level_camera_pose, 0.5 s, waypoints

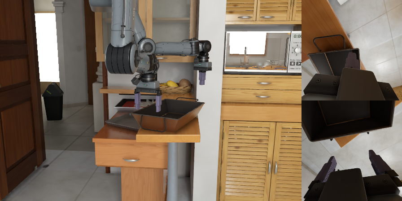R -12 295 1267, 0 100 1, 89 0 -46, 94. L 300 237 1658, 0 100 -1, 70 0 -71, 0. Base. Camera 597, 0 20 98, 100 0 0
R497574567500600501589500454094 L575559664500600499570500429000 B500500500

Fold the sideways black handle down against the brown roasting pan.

L561571683500600500587500451001
